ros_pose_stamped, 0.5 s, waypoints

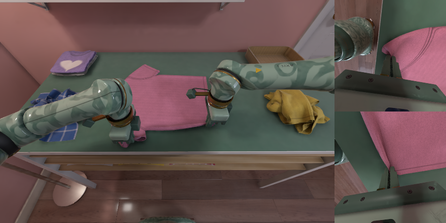R 469 -157 21, 0 0 -100, 100 -3 0, 3. L 405 126 22, 1 0 -100, 100 -2 1, 3. Base. Head 0 52. Camera 180 0 456, 62 0 -78, 0 -100 0
right_pose: {position: {x: 0.4686, y: -0.1570, z: 0.0212}, orientation: {x: 0.718, y: 0.696, z: 0.000, w: 0.002}}
right_gripper: {position: 0.0029}
left_pose: {position: {x: 0.4050, y: 0.1256, z: 0.0220}, orientation: {x: 0.714, y: 0.700, z: 0.001, w: 0.003}}
left_gripper: {position: 0.0030}
base: {forward: 0.0000, left: 0.0000, turn_left: 0.000}
head: {pan: -0.001, tilt: 0.902}

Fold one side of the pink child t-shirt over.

right_pose: {position: {x: 0.4396, y: -0.1583, z: 0.0216}, orientation: {x: 0.708, y: 0.706, z: -0.002, w: 0.000}}
right_gripper: {position: 0.0000}
left_pose: {position: {x: 0.3655, y: 0.1214, z: 0.0216}, orientation: {x: 0.705, y: 0.709, z: -0.003, w: 0.000}}
left_gripper: {position: 0.0057}
base: {forward: 0.0000, left: -0.0001, turn_left: 0.000}
